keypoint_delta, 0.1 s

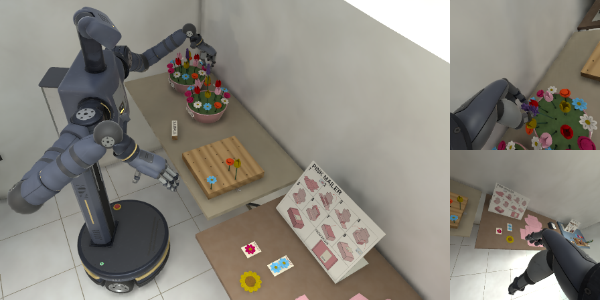R -154 824 688, 0 100 0, 100 0 0, 96, tips 15 -12 123, 21 106 124, 4 106 125, -13 107 122, -28 104 102. L -19 1033 1689, 0 100 0, -100 0 -8, 5, tips 15 -32 124, 16 -59 125, 6 -45 63, -10 -43 56, -22 -42 51. Base. Camera 1321, 5 70 71, 100 -7 0

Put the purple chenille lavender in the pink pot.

R500500500t500500500 L500519500506501499495501499t501489497i502510497m500500500r500501500l500500500 B500500500
